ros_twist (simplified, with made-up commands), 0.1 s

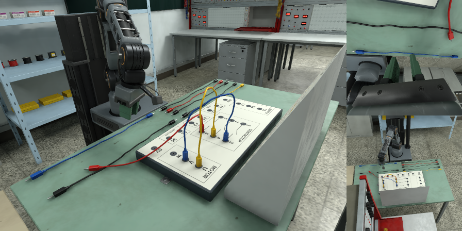R 373 -206 121, -26 -8 -96, 30 -95 0, 28. Base. Camera 906 -589 431, -59 66 -46, 76 64 -5

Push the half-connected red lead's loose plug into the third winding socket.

twist: {linear: {x: -0.074, y: -0.119, z: -0.048}, angular: {x: -0.21, y: 0.47, z: 0.38}}
gripper: {position: 0.028}
cmd_vel: {linear: {x: 0.000, y: 0.000}, angular: {z: 0.00}}
